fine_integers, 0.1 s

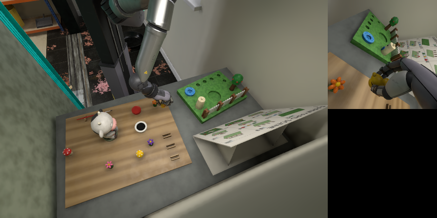R 313 -399 98, 0 0 -100, 96 28 0, 21, tips 12 23 104, 20 57 106, 5 55 105, -8 36 47. Base. Camera 387 -808 702, -9 53 -84, 98 19 1
31256,-39877,9775,-18815,-25117,-23,2060,1235,2289,10432,1969,5678,10565,517,5540,10499,-844,3626,4670,0,0,0

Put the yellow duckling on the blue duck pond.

32490,-38356,9897,-16199,-26867,-28,587,1329,3349,10150,1894,5096,10434,501,5077,10399,-843,3629,4662,9,5,2
